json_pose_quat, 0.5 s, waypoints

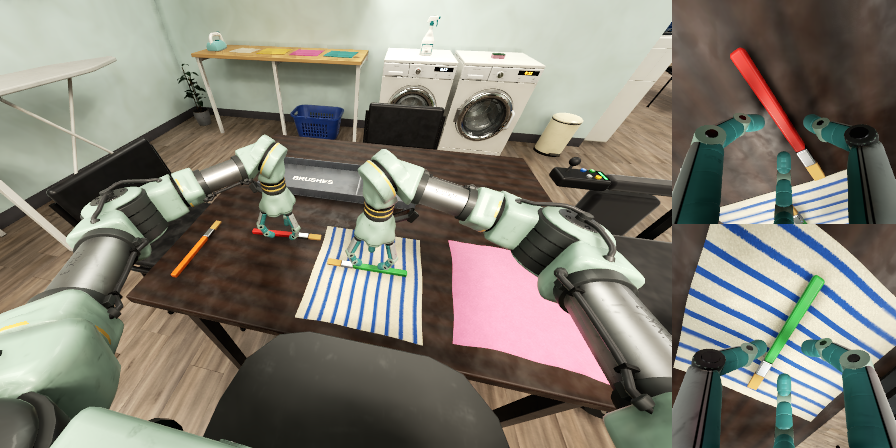R 489 8 57, 0 0 -100, -100 0 0, 46, tips 0 -31 146, 27 16 146, -26 15 146. L 563 269 27, 0 0 -100, 100 7 0, 52, tips 0 34 147, 29 -17 147, -29 -17 146. Base. Camera 107 18 536, 70 14 -70, 20 -98 0
{"right": {"position": [0.489, 0.008, 0.057], "rotation": [0.000, -0.707, 0.707, -0.001], "gripper": 0.046, "thumb": [0.000, -0.031, 0.146], "index": [0.027, 0.016, 0.146], "middle": [-0.026, 0.015, 0.146]}, "left": {"position": [0.563, 0.269, 0.027], "rotation": [0.001, 0.681, 0.732, 0.001], "gripper": 0.052, "thumb": [0.000, 0.034, 0.147], "index": [0.029, -0.017, 0.147], "middle": [-0.029, -0.017, 0.146]}, "base": [0.000, 0.000, 0.000]}

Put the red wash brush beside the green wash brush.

{"right": {"position": [0.488, 0.009, 0.057], "rotation": [-0.001, -0.706, 0.708, -0.001], "middle": [-0.027, 0.016, 0.146]}, "left": {"position": [0.563, 0.269, 0.015], "gripper": 0.043, "thumb": [0.000, 0.031, 0.147], "index": [0.028, -0.016, 0.147], "middle": [-0.027, -0.016, 0.147]}, "base": [0.000, 0.000, -0.001]}
